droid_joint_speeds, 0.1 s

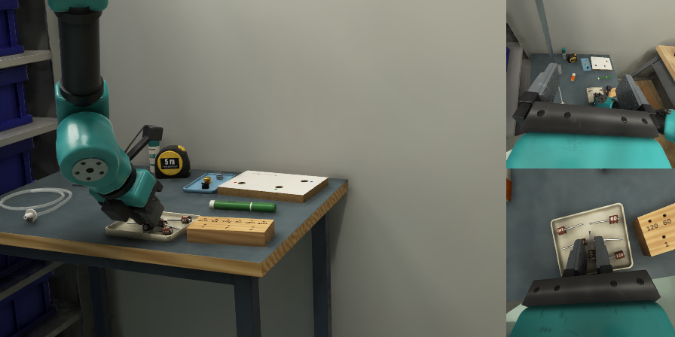R joints -25 66 92 60 -30 124, 675 68 35, 68 9 -72, 13 -99 0, 18. L joints -15 4 121 51 -21 121, 564 229 463, 93 -8 -35, -5 -100 8, 94. Camera -134 -747 400, 78 57 -25, 58 -81 -5

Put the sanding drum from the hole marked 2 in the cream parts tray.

[-0.06, -0.27, 0.15, 0.42, 0.05, -0.40, 0.54, 0.00, 0.01, 0.00, 0.00, 0.00, 0.00, 0.00]
